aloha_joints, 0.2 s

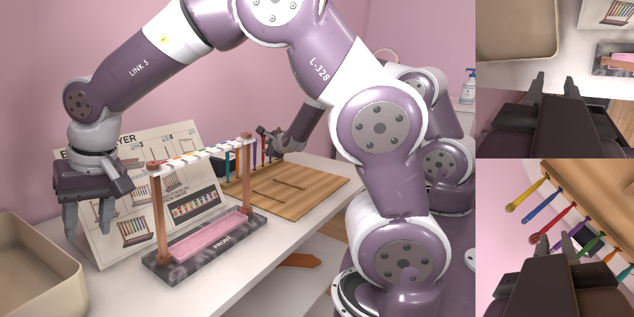R joints 4 30 34 87 36 -43 97, 636 -324 127, 80 -47 -38, -8 54 -83, 26. L joints 29 16 13 92 1 43 -40, 467 410 205, 24 12 -96, -16 -97 -16, 42. Torso joints 634. Base. Camera -13 567 486, 63 -70 -35, -75 -67 -1
[0.504, 0.286, 0.226, 1.603, 0.014, 0.755, -0.690, 0.45, 0.078, 0.519, 0.601, 1.517, 0.636, -0.743, 1.699, 0.28, 0.634, 0.000, 0.000, 0.000]

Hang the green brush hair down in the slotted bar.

[0.504, 0.286, 0.226, 1.603, 0.016, 0.756, -0.691, 0.45, -0.023, 0.601, 0.681, 1.408, 0.715, -0.950, 2.105, 0.28, 0.634, 0.000, 0.000, 0.000]
